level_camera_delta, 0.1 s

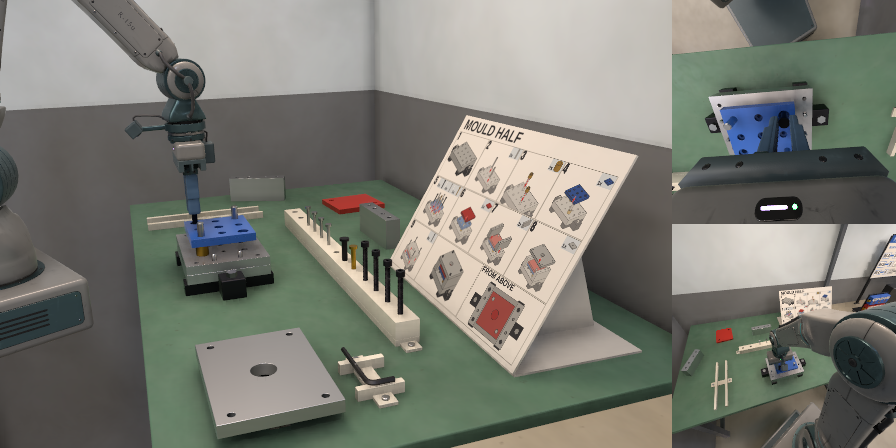R -266 295 1119, 1 100 0, -32 1 95, 16. Base. Camera 1263, -1 29 96, 100 3 0

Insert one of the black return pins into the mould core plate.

R500513500500500500484
